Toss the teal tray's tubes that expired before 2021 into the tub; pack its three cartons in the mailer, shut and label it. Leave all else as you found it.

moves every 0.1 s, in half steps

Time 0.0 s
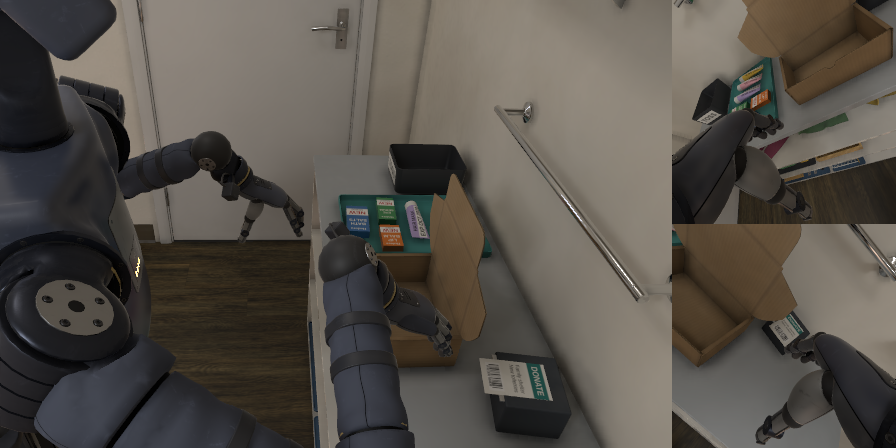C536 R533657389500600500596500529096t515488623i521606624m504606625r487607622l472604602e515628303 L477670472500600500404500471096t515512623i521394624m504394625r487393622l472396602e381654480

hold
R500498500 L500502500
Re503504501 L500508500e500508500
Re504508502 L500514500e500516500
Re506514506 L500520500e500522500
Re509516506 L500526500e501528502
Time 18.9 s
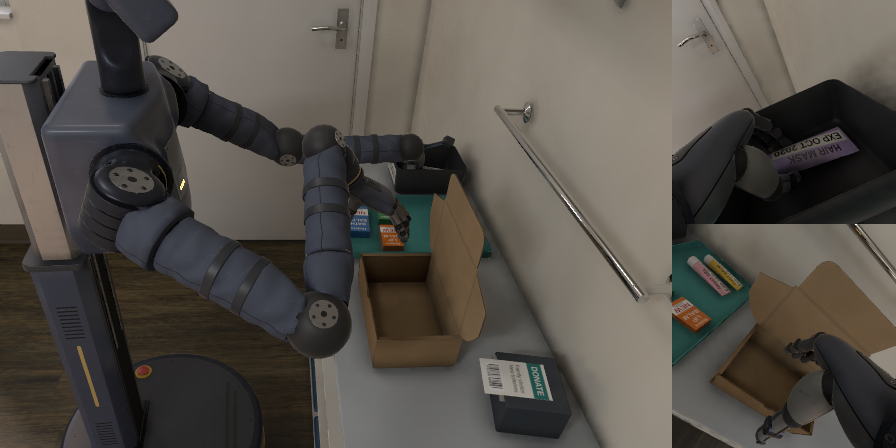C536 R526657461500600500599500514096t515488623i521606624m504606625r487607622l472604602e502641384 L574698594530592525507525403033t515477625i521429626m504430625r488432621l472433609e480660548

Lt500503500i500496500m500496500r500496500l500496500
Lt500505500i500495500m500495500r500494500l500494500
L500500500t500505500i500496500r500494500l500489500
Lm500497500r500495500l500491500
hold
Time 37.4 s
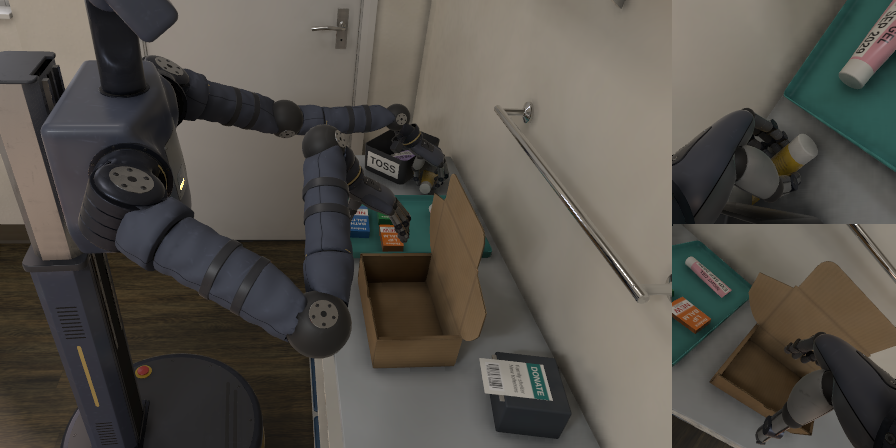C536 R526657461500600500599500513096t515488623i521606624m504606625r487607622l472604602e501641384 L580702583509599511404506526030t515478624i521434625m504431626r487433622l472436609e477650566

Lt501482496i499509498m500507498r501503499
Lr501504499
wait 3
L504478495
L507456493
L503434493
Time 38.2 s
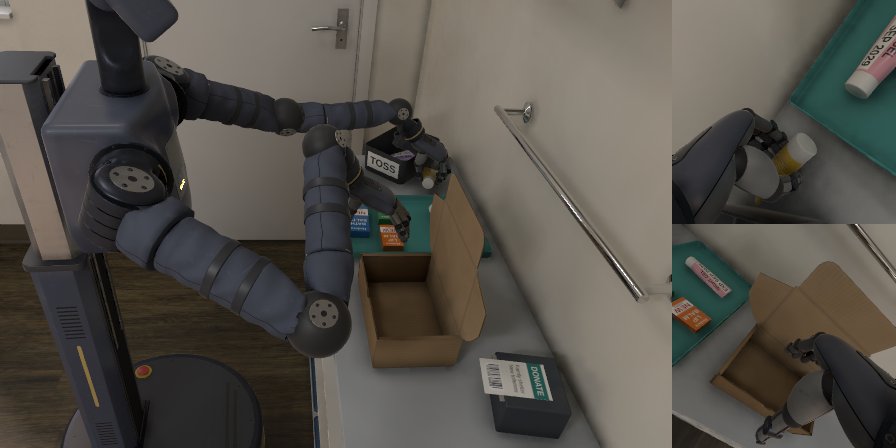C536 R526657461500600500599500514096t515488623i521606624m504606625r487607622l472604602e501641384 L581696582509599511404505526030t516478624i521434625m504432626r488434622l472437609e477649566

L493424493
L484414493e483488534
L479410497
L480424498t499482496
L487446499i500507499m501509498l501501500
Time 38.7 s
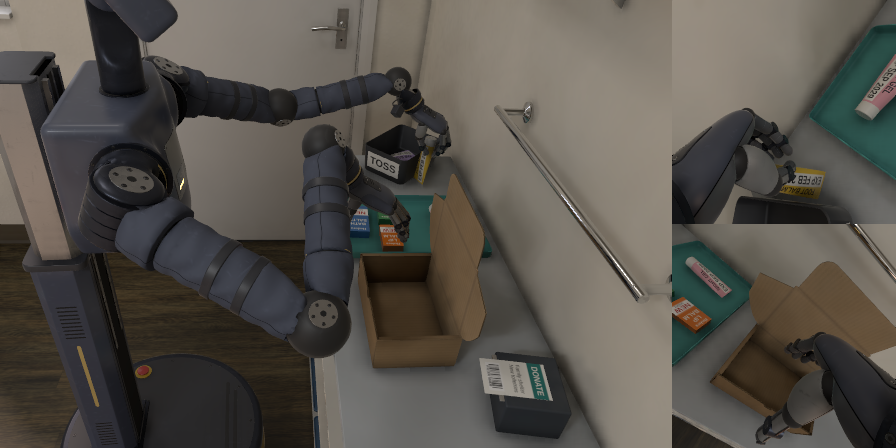C536 R526657461500600500599500514096t515488623i521606624m504606625r487607622l472604602e502641384 L576675581509599511404506526007t515462621i520442623m504437624r488436621l472437609e473646574

L494472499t501494499i500504500r500501500l501503500
Lt501496499i500504499m500503500
Lt500507504i501499502m499502502r499504501l500505500
Lt499507504i501499502l500505500
Lt499505503m500503501r500504500l500505500
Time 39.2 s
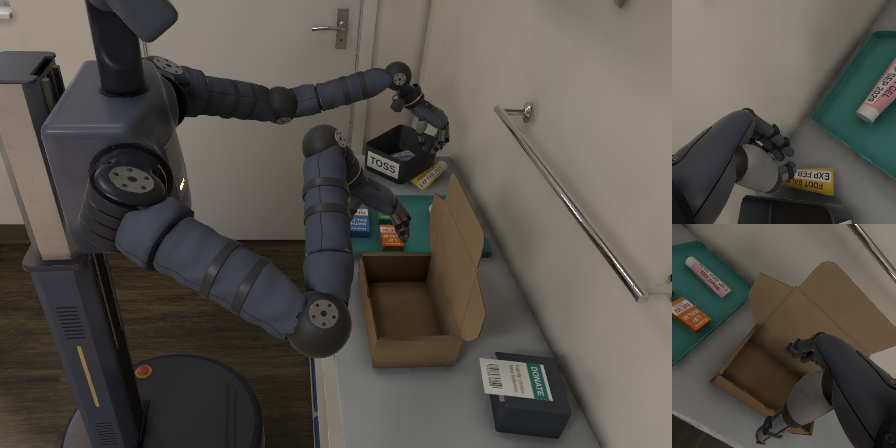C536 R526657461500600500599500514096t515488623i521606624m504606625r487607622l472604602e502641384 L576673581509599511404506526007t515465624i521444625m504442626r487440622l473444609e473645574

Lt500498501i500504501m500505500r500506500l500504500
Lt500496500i500504500m500506499r500506500l500503500
Lt500495500i500505500m500505500r500505500
Lt500495500m500504500r500505500
Lt500496500
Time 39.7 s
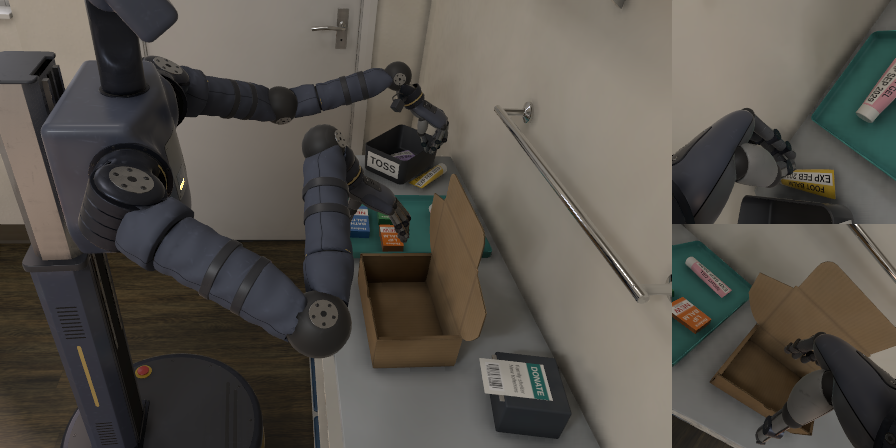C536 R526657461500600500599500514096t515488623i521606624m504606625r487607622l472604602e502641384 L576673581509599511404506526000t515460625i521448626m504449625r487448622l472447609e473645574

Lt500495498i499504498m500502499
Lt501489496i499508497m500503498
Lt502484494i499510496m501504498
Rt500501500i500499500m500499500r500499500 Lt501493498i500505499m500502500
R505500485503498501500t500509501i500491501m500491500r500491500l500493504e492494476 Lt501499500i499500500m500496501r500495501l499496501
R513502464508498502500t500511501i500487501m500488500r500488500l500491505e478484443 Lt500518502i501483502m500484502r499480502l497483503
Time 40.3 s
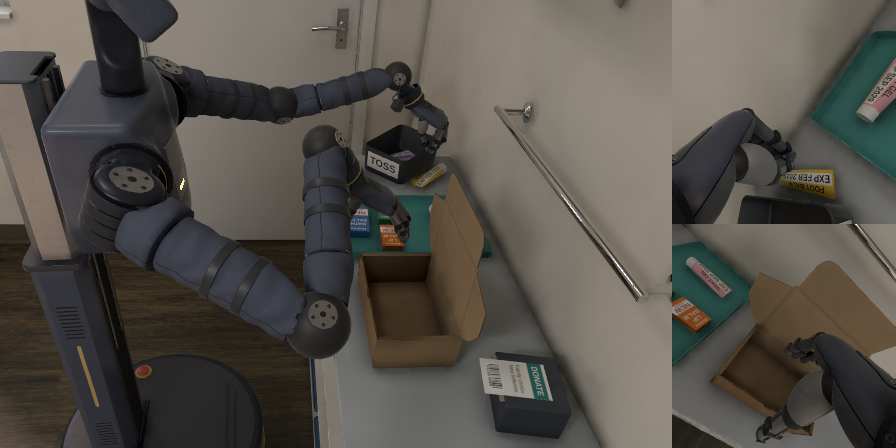C536 R527657460500600501599500514096t515491624i521602625m504604625r488604622l472603603e501641382 L576673581509599510404506526000t515457624i521448626m504450625r487448622l472447609e473645574

R525502437514496503500t500515501i500486501m500488500r500488500l501491504e457484409 Lt500535501i502466501m500466502r499470501l499469501
R531504414519492504500t500506500i500495500m500490500r500490500l501492503 Lt501536500i500465500m500466500r500470499l501468498
R536506402522492505500t500506500i500496500m500495500r500495500l500498501e416508392 Lr501481498l502482498
R539506396522492505500t500502500i500500499m500499500r500497500l500497501e408504402 Lt500511499i498489497m500489498r501488498l502492498
R540506395523492507500t500511500i500495500m500499500l500498501e407492412 Ll501495498
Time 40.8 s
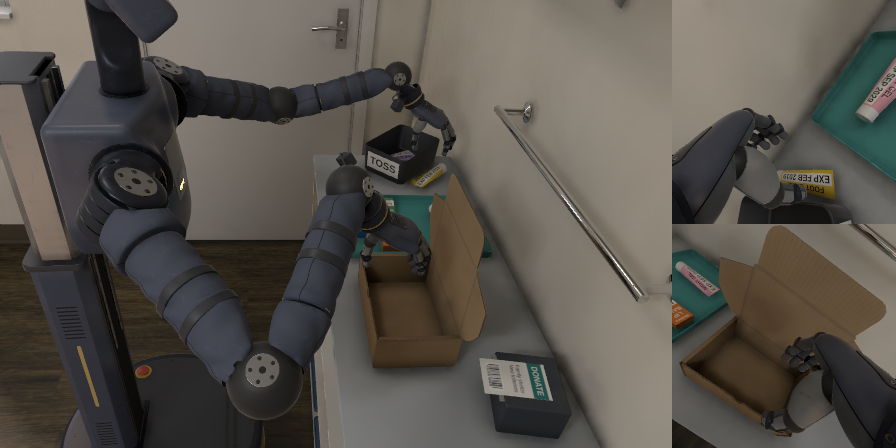C536 R535658438495598517598502521070t515504624i521589625m504590625r488590622l472593608e483640356 L576673581509599511404506526068t515495625i521413626m504412626r487413622l472412610e473645574

R540506395525492506500t500502500i500499500e413478425 Li500497499
R540506395524492504500t500499500m500498500 Ll500497499
R540506395524492504500
R540506397524492504500 Ll500501500
R538506403521492503500 Ll500501500
